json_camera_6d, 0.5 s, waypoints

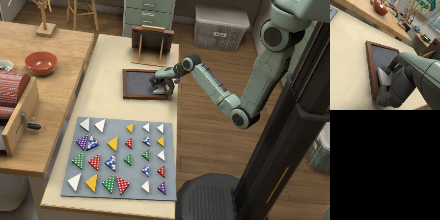R -20 -96 1765, -13 72 68, -83 -45 32, 22, tips 22 28 129, 23 84 131, 8 53 81, -13 50 72. Base. Camera 1169, 13 -72 -68
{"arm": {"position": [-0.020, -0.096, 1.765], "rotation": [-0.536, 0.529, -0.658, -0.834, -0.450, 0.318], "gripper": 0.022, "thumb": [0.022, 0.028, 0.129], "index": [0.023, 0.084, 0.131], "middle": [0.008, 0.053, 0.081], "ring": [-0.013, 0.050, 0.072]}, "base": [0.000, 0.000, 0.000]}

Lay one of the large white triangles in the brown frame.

{"arm": {"position": [-0.020, -0.087, 1.772], "rotation": [-0.537, 0.529, -0.657, -0.834, -0.450, 0.319], "gripper": 0.007, "thumb": [0.023, 0.031, 0.128], "index": [0.023, 0.082, 0.130], "middle": [0.008, 0.053, 0.080], "ring": [-0.013, 0.050, 0.072]}, "base": [0.000, 0.000, 0.000]}
